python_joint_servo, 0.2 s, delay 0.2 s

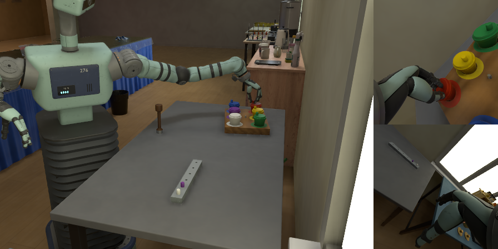R joints 56 72 -22 116 107 -91 43, 511 -236 215, 0 0 -100, 82 57 0, 81, tips 13 -10 103, 18 89 104, 3 90 105. L joints -15 65 64 52 84 -80 5, 184 854 95, 0 0 -100, -66 -75 0, 9, tips 13 -29 105, 21 -49 106, 6 -52 105. Torso joints 187. Base. Camera 1475 -204 575, -83 43 -35, 46 89 0
right.servo_j([0.974, 1.257, -0.380, 2.016, 1.868, -1.597, 0.753])
right.gripper.move(0.081)
right.move_thumb(0.013, -0.010, 0.103)
right.move_index(0.018, 0.089, 0.104)
right.move_middle(0.003, 0.090, 0.105)
left.servo_j([-0.265, 1.137, 1.126, 0.915, 1.459, -1.397, 0.093])
left.gripper.move(0.009)
left.move_thumb(0.013, -0.029, 0.105)
left.move_index(0.021, -0.049, 0.106)
left.move_middle(0.006, -0.052, 0.105)
torso.move(0.187)
base.move(0.000, 0.000, 0.000)

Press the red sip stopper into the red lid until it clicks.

left.servo_j([-0.279, 1.159, 1.141, 0.921, 1.476, -1.426, 0.117])
left.gripper.move(0.031)
left.move_thumb(0.013, -0.018, 0.104)
left.move_index(0.020, -0.061, 0.105)
left.move_middle(0.005, -0.061, 0.105)
